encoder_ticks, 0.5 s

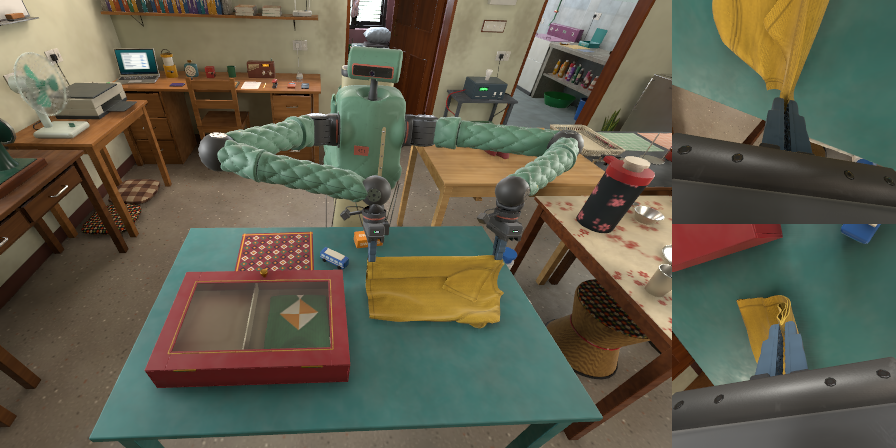R joints 105 38 -99 113 -96 81 -14, 755 -73 126, 30 1 -95, -95 1 -30, 5. L joints 104 61 -98 115 84 -81 -36, 757 325 125, 30 0 -95, -95 0 -30, 3. Torso joints 479. Base. Camera 1438 -239 813, -77 6 -63, 5 100 3
3242,2477,924,3329,953,2966,1890,5,3234,2745,931,3352,2999,1131,1638,3,479,0,0,2048

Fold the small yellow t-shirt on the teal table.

3211,2497,903,3420,899,2955,1969,6,3204,2795,910,3446,2950,1156,1690,0,479,0,0,2048
